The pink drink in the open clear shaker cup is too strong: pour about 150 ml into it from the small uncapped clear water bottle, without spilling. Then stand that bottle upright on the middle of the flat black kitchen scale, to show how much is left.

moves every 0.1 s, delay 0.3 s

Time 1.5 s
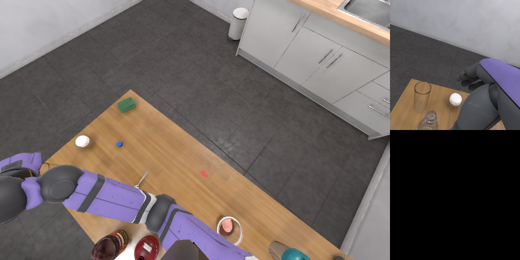C568 R380614259458588478440490579093t515490622i521603619m504605623r487605619l472602598e479621232 E453569

R512536519487503515500
R511536519486503515500
R510537517486503515500
R508538513486503515500
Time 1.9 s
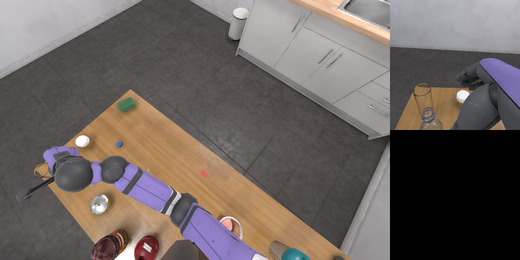C568 R384627266439572466445493583093t515490622i521603619m504605623r487605619l472602598e494632232 E453569

R504538510488503514500
R499537507489503513500
R493534501492502510500
R488528496495502506500
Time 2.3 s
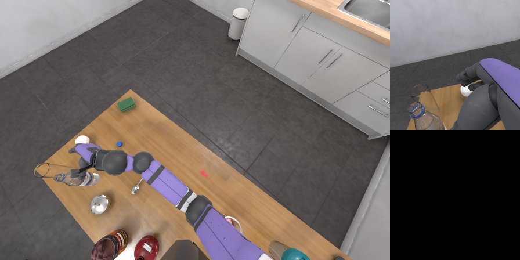C568 R386642271426551457449498586093t515490622i521603619m504605623r487605619l472602598e505637230 E453569

R487519494498501503500
R490511494
R495505498
R497502498
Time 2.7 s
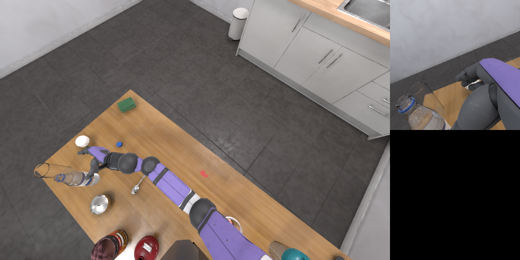C568 R382651270421543456451500587093t515490622i521603619m504605623r487605619l472602598e506638227 E453569

hold
hold
hold
R499502499
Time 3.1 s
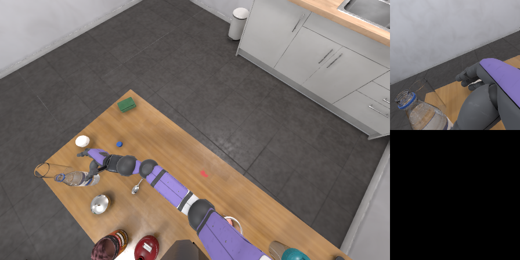C568 R381653269421543456451500587093t515490622i521603619m504605623r487605619l472602598e506638227 E453569

R497506497
R494512493
R491517489
R486521485
R481522483
R479520484
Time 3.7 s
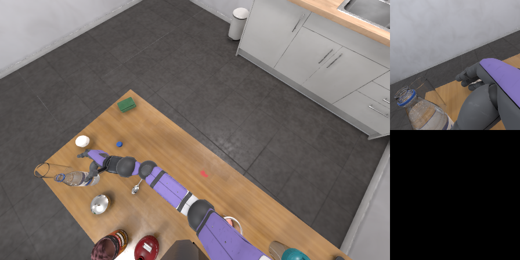C568 R379656267421543456451500587093t515490622i521603619m504605623r487605619l472602598e505638226 E453569

R480517486
R482514488499501500500
R483510490t500504500i500496501m500496500r500496500l500497502
R486508492t500512500i500489503m500488500r500488500l500492504
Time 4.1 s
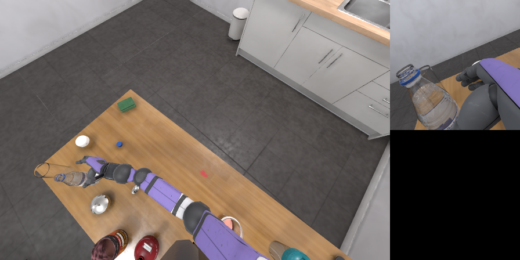C568 R371665260421542456451500587093t515490622i521603619m504605623r487605619l472602598e500636225 E453569

R488507493i500490503m500488500l500491504
R489507493t500511500m500489500r500490500l501492503
R489505493t500505500i500495501m500495500r500496500l501500500
R490504495t500502500i499500500m500501500r500497500l500501500
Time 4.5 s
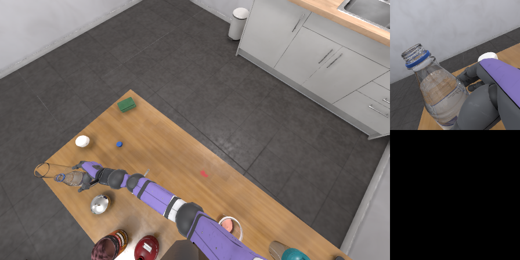C568 R365669257421542456452500587081t515499622i521595622m504596623r488595620l472595602e495634225 E453569

R493504497t500508500i500496501m500498500l500499501
R496502498t501521498i500489501m500493499r500494500l500493503
Rt502529496i500484502m500490500r500495500
Rt500493500i500501500m500501500r500501500l500499500
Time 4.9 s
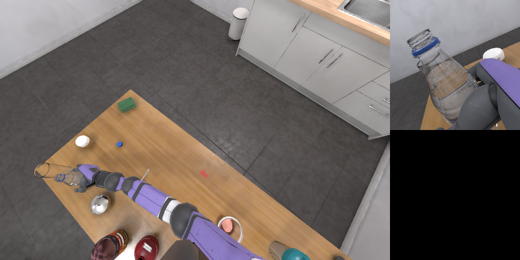C568 R361671255421542456452500588072t515505622i521592622m504592623r488591620l472593603e491632225 E453569

R500501499t499486501i500504499m500495500r500496500l500496501
Rm500495500l500496501
Ri500501500m500495500r500496500l500497501
Rm500495500r500496500l500499500
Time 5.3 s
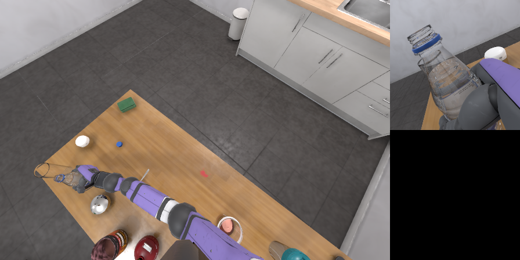C568 R361671255421542456452500588056t515515622i521587623m504586623r488588620l472588605e490632225 E453569

Rm500495500r500496500l500499500
Rr500496500l500498501
Rm500495500r500495500l500501500
Rm500495500r500495500l500501500
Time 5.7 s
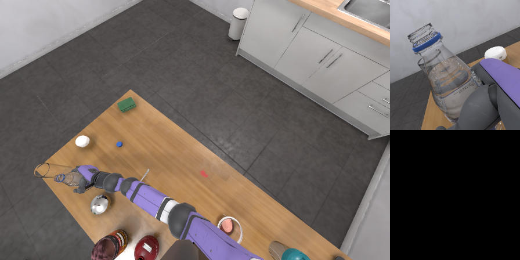C568 R361671254421542456452500587063t515506622i521589623m504578623r488582620l472584606e490632225 E453569

Rm500495500r500495500l500497501
Rm500495500r500498500
Rm500495500l500495501
Rm500495500l500501500
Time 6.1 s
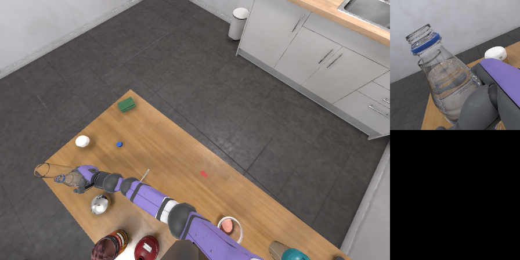C568 R361671255421542456452500587060t515506622i521589623m504572623r488577620l472584606e490632225 E453569

Rt500509500i500496501m500498500r500498499l501500500
Rt502527497i500487501m500495498r500496499
Rt503541490i499478500m500490496r500494499l500498500
Rt503538488i499477499m500486494r500492499
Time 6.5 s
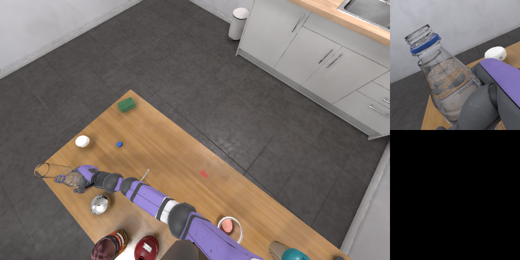C568 R361671255421542456452500587057t515507622i521588623m504569623r488576620l472582606e490632225 E453569

Rt503533488i499478497m501482493r500491498l500498500
Rt502531489i500482497m501482493r501490498l500489501
Ri500486497r501490498
Ri500492499m500483493r501489498
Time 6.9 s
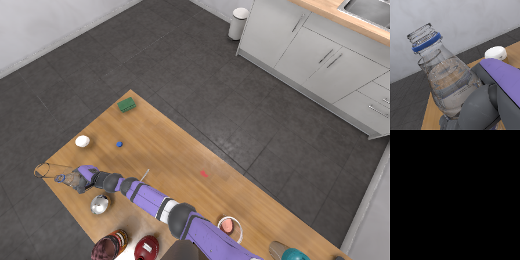C568 R361671254421542456452500587035t516522620i520576624m504567622r487574619l472580606e490632225 E453569

Rt501532489l501496501
R500499500
R500496500t500532489l502495500
R500492500l502497500
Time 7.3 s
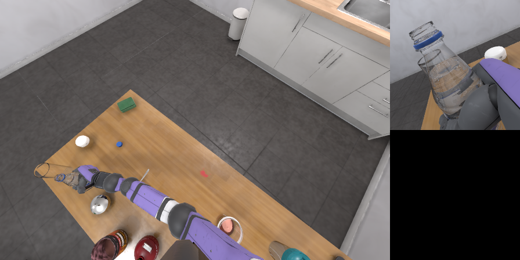C568 R361671254421542456452500587030t517522620i520569622m504565622r488571619l472576607e490632225 E453569

R500484501
R502477503501499500500t499532489m501485494l501495500
R510471508502498500500
R520471513502497499500
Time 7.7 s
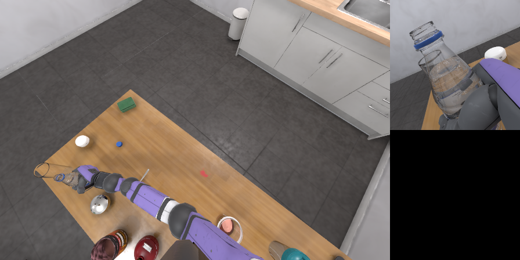C568 R361670254421542456452500588031t517521620i520570623m504564622r488571619l472576607e491632224 E453569

R531475519502496499500
R538480523501495500500
R540487524500494500500t498532489i501492499l502496500
R538491522500495500500
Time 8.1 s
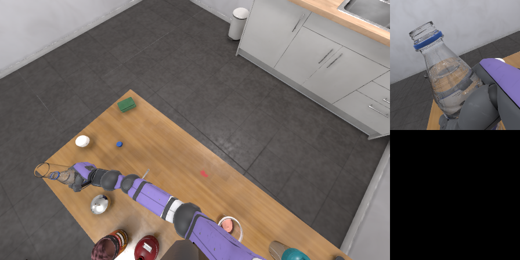C568 R366659258422543455449499586031t517521620i520570623m505564622r488571619l472576607e498635225 E453569

R530494517500496500500
R524496513500497500500
R516497509
R510497507
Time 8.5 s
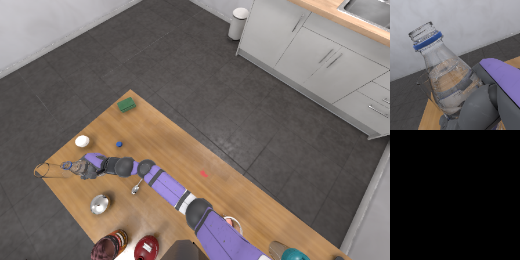C568 R382654266425543450444498583031t516521620i521570623m505564622r488571619l472576607e506638229 E453569

R504499503500499499500
hold
hold
hold
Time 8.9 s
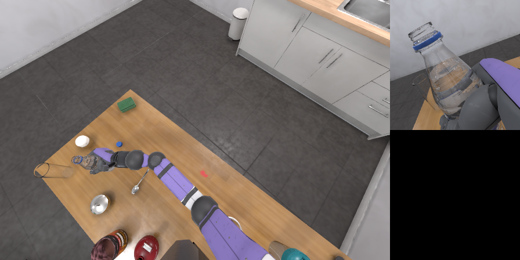C568 R388653270426543448442498582031t516521620i521570623m505564622r488571619l472576607e509638230 E453569

Rt498531490l502495501
hold
R499498501
Rl502499500
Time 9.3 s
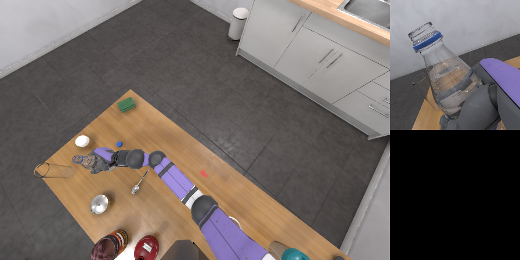C568 R388653270426543448442498581031t516521620i521570623m505564622r488571619l472576607e508638230 E453569

hold
hold
Rl502500500
B500497503
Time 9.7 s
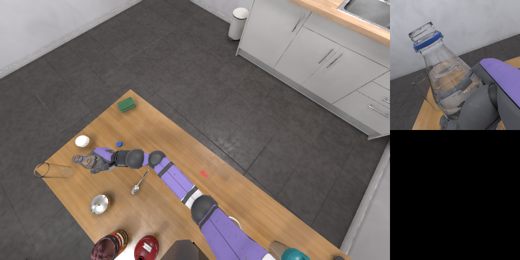C568 R388653270426543448442498581031t516521620i521570623m505564622r488572619l473578607e508638231 E453569

B500491509
B500483517
B499475524
Rl500499500 B499467531
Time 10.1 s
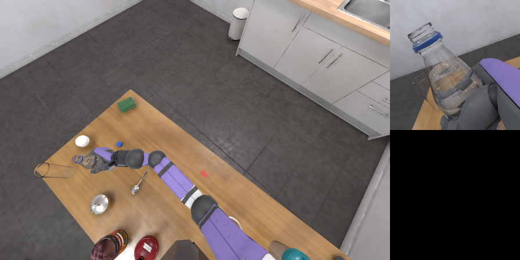C568 R388653269427543447441498581031t515521620i521570623m505564622r488572619l474579607e509638231 E453569

B498460537
B497454543
B495448548
B493442553
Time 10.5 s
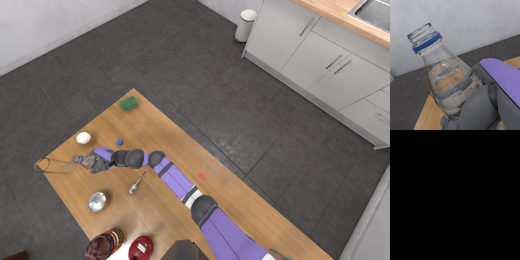C568 R387656268427543447441498580031t515521620i521570623m505564622r488572619l474579607e510640232 E453569

B489437557
B486434561
Rt500530491m499485494l500499500 B483431564
R500499501 B479428566
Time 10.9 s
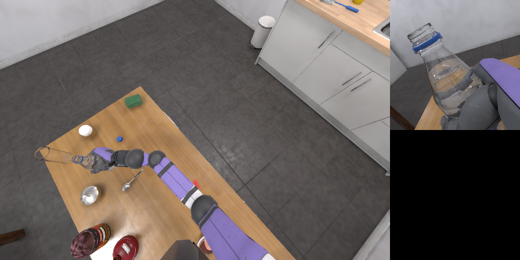C568 R390653267428543445439498579031t514521620i521570623m505564622r488572619l473579607e514638234 E453569

B475427567
B471428568
B468430568
B465432567
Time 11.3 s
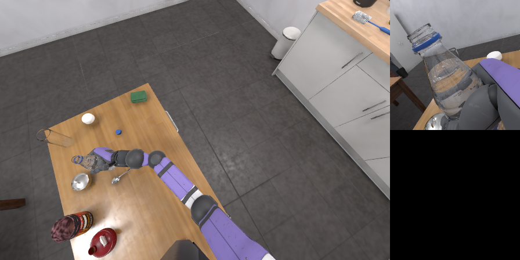C568 R396655268430543443437498577031t514521620i521570623m503564622r488572619l473580607e518639236 E453569

Rt502531491l499499500 B463435565
B461440562
B461446559
B462451556
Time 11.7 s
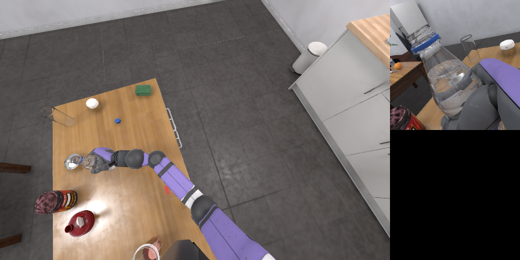C569 R394653263428543446439498579031t514521620i521570623m503564622r488572619l473580607e519638228 E453569

B464457551
B467463546
B470469540
B474475535
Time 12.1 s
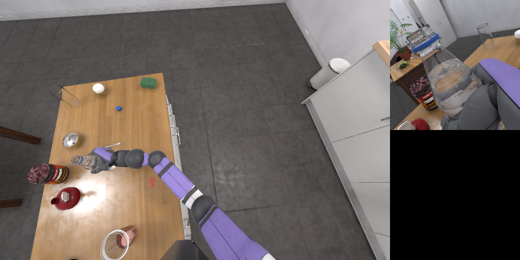C568 R394655268428543446439498579031t514521620i521570623m503564622r488571619l472580607e518640233 E453569

B478480528
B483485521
B489491513
B495496507
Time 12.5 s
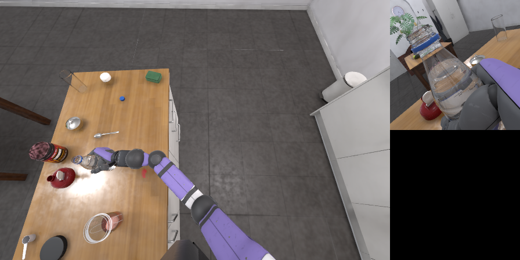C569 R392652264428543446440498580031t514521620i521570623m503564622r488571619l472580607e514637228 E453569

Rt503531491
hold
hold
hold
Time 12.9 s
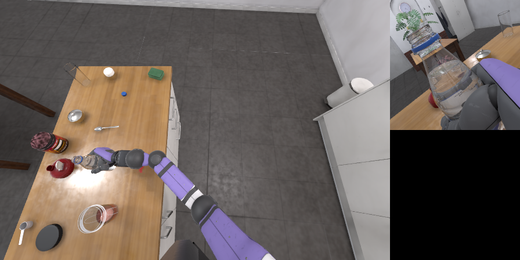C569 R385649267427543448441498581031t514521620i521570623m503564622r488571619l472580607e506634228 E453569

E504500
E522500
E550500
E585500
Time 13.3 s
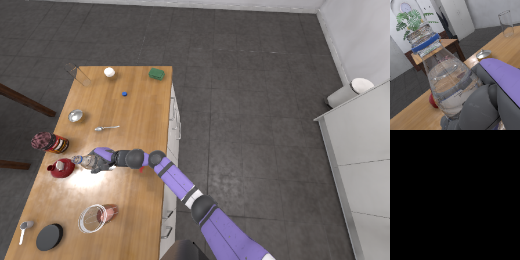C569 R385649267426543448441498581031t514521620i521570623m503564622r488571619l472580607e506634228 E453569

E617500
E642500
E656500
E659500
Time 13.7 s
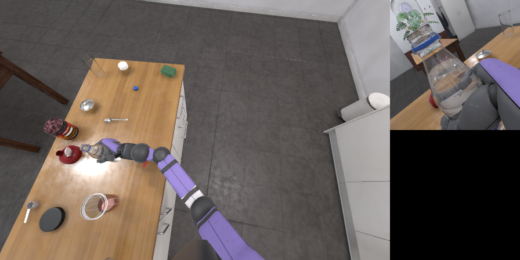C569 R390657279421543456450498587031t514521620i521570623m503564622r488571619l472580607e505642227 E468569

E651500
E631500
E601500
E565500
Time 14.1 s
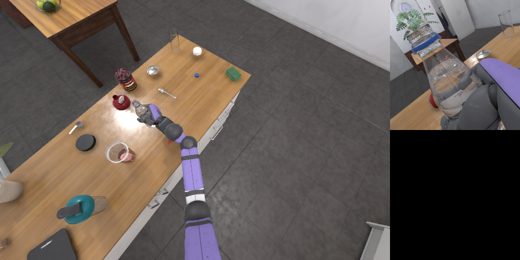C568 R430655330410543504504498600031t514521620i521570623m503564622r488571619l472580607e501640225 E505569

hold
hold
hold
hold
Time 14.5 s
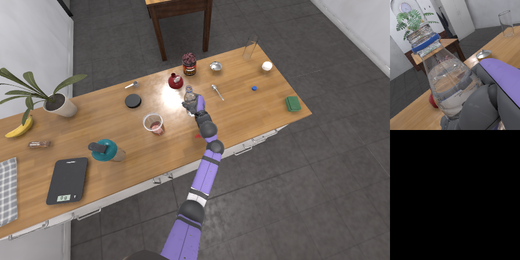C569 R489655352424543549554498584031t514521620i521570623m503564622r488571619l472580607e497640226 E525569

Rt503530492r500491498l499500500
hold
hold
R498499499
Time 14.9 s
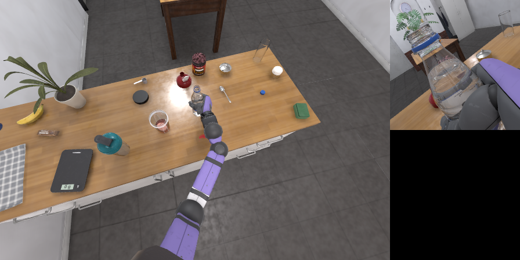C569 R498655353429543555560498580031t514521620i521570623m503564622r488571619l472580607e496640226 E526569

R494500497500501500500
R487502493500502500500
R480504489500503500500
R473506485501503499500
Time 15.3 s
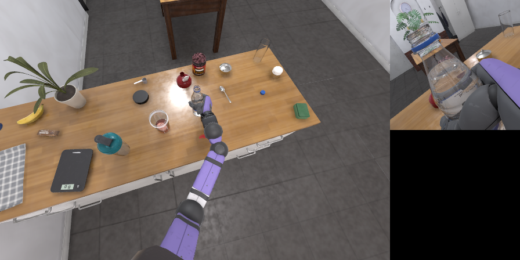C569 R498655352429543555560498580031t515521620i521570623m503564622r487571619l471580607e496640225 E526569

R468508483501503497500
R470508484502502491500
R477506487503501485500
R484505491504499481500t502531491m502486494l501500500
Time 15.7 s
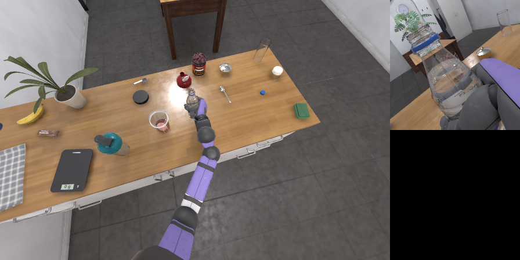C569 R489657348431543558563497577031t515521620i521570623m503564622r487571619l471580607e488644216 E526569

R487506493504499480500
R488506495505499480500
R489505495505499481500
R491500496504500481500
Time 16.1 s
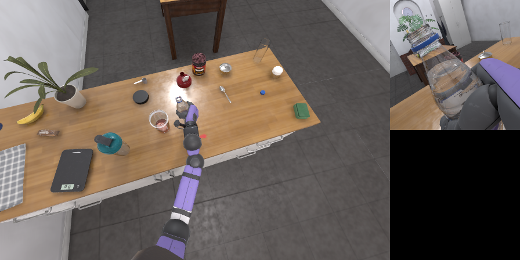C569 R481661343441553561561481576031t515521620i521570623m504564622r487571619l472580607e483647208 E526569

R493494497504500480500
R494490499504500481500
R496489500504500482500
R497490500504500484500
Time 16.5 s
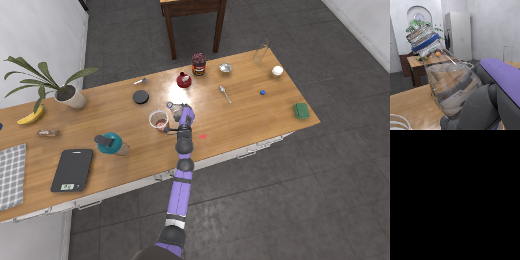C569 R477662341459564565552458574031t515521620i521570623m504564622r487571619l472580607e480647204 E526569

R497492499503500486500t502532491l500497500
R499494500503500487500
R500495501503500488500
R502497501502500488500l500492501
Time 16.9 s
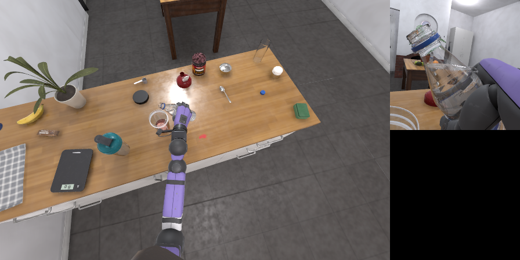C569 R476659341474568569540443572031t515521620i521570623m505564622r487571619l472579607e479648203 E526569

R504498501502500488500t505540483i499483495m500483494r501495499l500491501
R505499501502500489500
R505499501502500490500
R503499501502500492500
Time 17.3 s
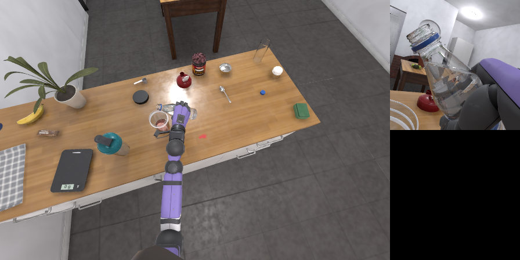C569 R477658341484569571531436570031t516521620i521570622m504563622r487571619l472576607e479648202 E526569

R502500501501500495500
Ri501485497m501483494r500495499
R501499500500500499500
hold
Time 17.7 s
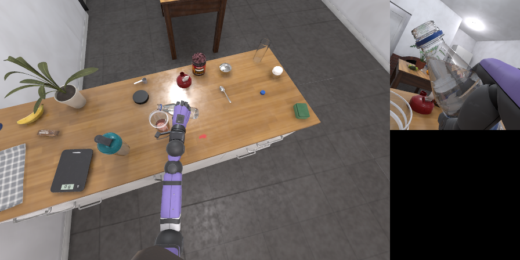C569 R479658341492568573523430567027t520523619i519567621m503563623r488569619l471573608e479648202 E526569

hold
Rt501540483i500484496m503482493
hold
hold
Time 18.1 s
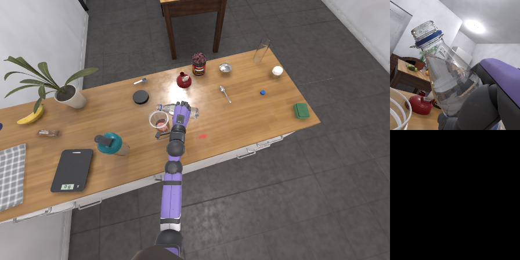C569 R479658341493568573522429567028t520522620i520568622m502562623r487569619l471573608e479648202 E526569

hold
hold
hold
hold
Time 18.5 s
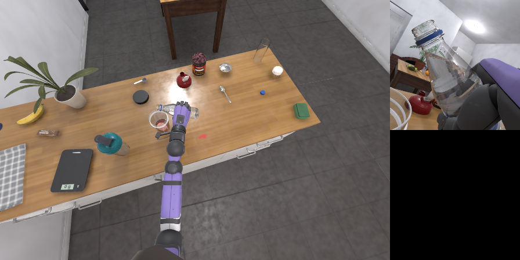C569 R479658341493568573522429567027t521522620i520567621m505562624r488569619l472573608e479648202 E526569

hold
hold
hold
hold
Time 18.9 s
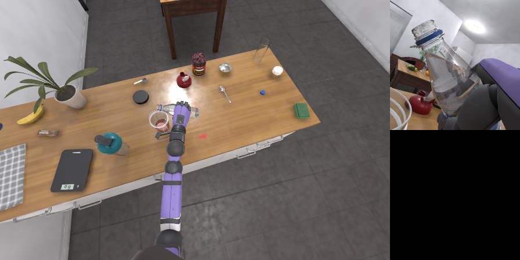C569 R479658341493568573522429567027t521522620i520567621m506562624r488569619l472573608e479648202 E526569

R501501501500499497500
R502503501501498495500
R503504501502497492500
R503504501502497491500
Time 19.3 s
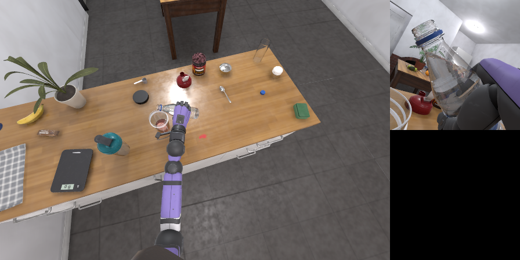C569 R479658341493568573522429567027t521522620i520567621m506562624r488569619l472573608e479648202 E526569

R503503502502497489500
R504502502502497488500
R503501502503497487500
R503501501503498488500
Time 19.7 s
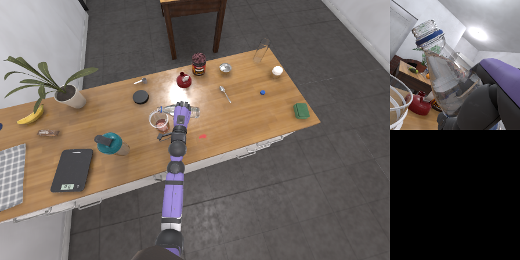C569 R480660342497566575512426566027t521522620i520567621m506562624r488569619l472573608e479648203 E526569

R502498501503498489500
R502496500502499490500
R501496500501500492500
R500497500501500495500
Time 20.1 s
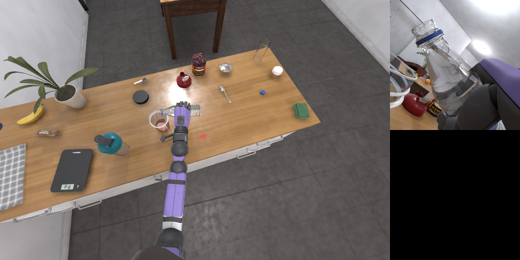C569 R482661343506562578495422562027t521522620i520567621m506562624r488569619l472572608e480648203 E526569

hold
R501498500500500498500
R500498500500500497500
R500497500
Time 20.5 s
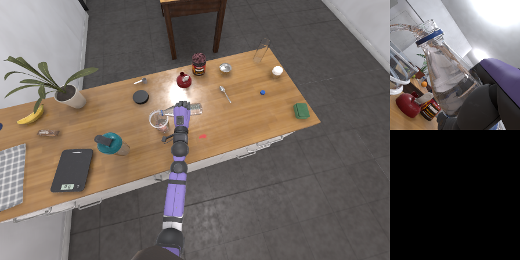C569 R483660343511560580489421561027t521522620i520567621m506562624r488569619l472572608e480648203 E526569

R500498500500500498500
R500498500500500498500
R500498500
R500498500500500498500
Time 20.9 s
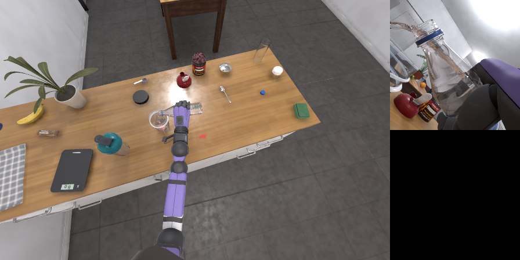C569 R483659343512559580487421560027t521522620i520567621m506562624r488569619l472572608e480648203 E526569

hold
R500498501
R500498501500500499500
hold
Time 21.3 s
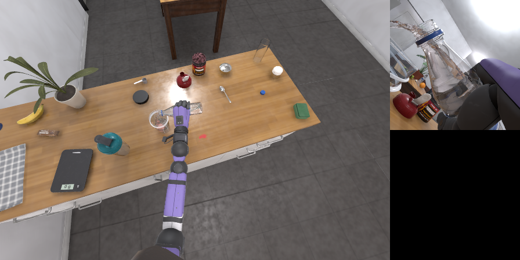C569 R483659343514558580485421560027t521522620i520567621m506562624r488569619l472572608e480648203 E526569

R500499500500500498500
hold
R500498500
R500498500500500499500
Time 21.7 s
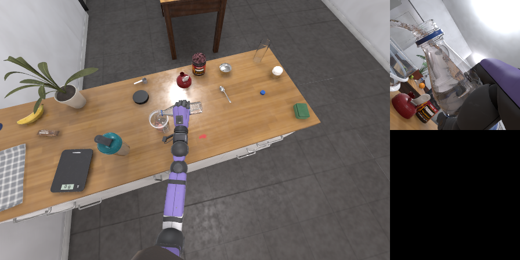C569 R483658343514558580484421560027t521522620i520567621m506562624r488569619l472572608e480648203 E526569

hold
hold
hold
hold
